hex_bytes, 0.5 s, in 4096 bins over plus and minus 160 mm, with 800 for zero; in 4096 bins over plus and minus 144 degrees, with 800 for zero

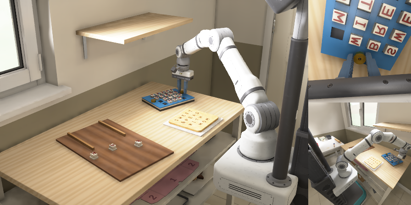R 154 794 1988, 0 100 0, -84 0 54, 26. Base. Camera 834, 0 40 92, 100 0 0

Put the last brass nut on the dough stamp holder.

8028087F58017F6B31FF1800800800
